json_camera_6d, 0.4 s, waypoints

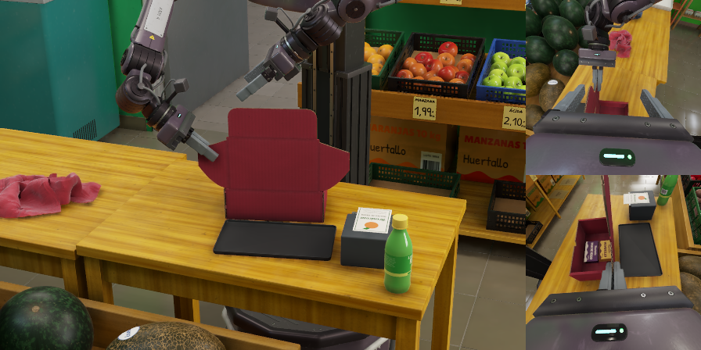R -109 -45 1885, 78 60 18, -12 43 -90, 2. L -33 -190 1864, -75 56 36, 12 -42 90, 103. Camera 909, -2 -91 -42
{"right": {"position": [-0.109, -0.045, 1.885], "rotation": [0.619, -0.675, -0.403, -0.119, 0.426, -0.897], "gripper": 0.002}, "left": {"position": [-0.033, -0.190, 1.864], "rotation": [-0.655, -0.715, -0.244, 0.124, -0.421, 0.899], "gripper": 0.103}}

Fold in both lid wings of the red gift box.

{"right": {"position": [-0.110, -0.045, 1.885], "rotation": [0.618, -0.675, -0.403, -0.119, 0.426, -0.897], "gripper": 0.000}, "left": {"position": [-0.030, -0.169, 1.896], "rotation": [-0.655, -0.715, -0.245, 0.124, -0.422, 0.898], "gripper": 0.103}}
